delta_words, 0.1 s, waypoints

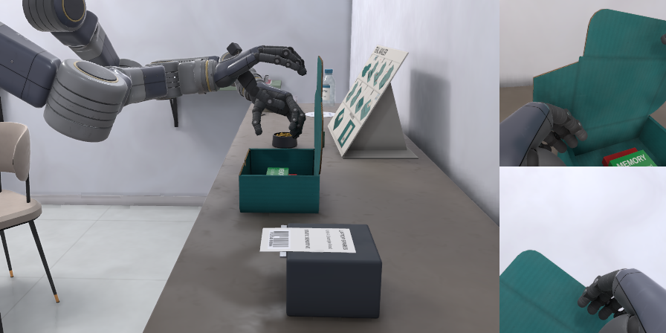R 72 119 1023, 84 53 -7, 53 -85 -4, 59, tips 15 10 125, 21 84 126, 4 84 125, -12 84 122, -27 87 109. L 53 226 1159, -7 67 -74, -98 10 19, 59, tips 15 -11 124, 21 -84 125, 4 -84 125, -12 -85 122, -28 -87 109. Base. Camera 342, 0 26 97, 100 1 0

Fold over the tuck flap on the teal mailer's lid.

R right 32 up 31 near 8 tipnear 1 tipright 12t500500500i500500500m500500500r500500500l500501500 L right 3 down 8 near 8 tipaway 0 open 1t500501500i500499500m500500500r500500500l500500500 B501500500
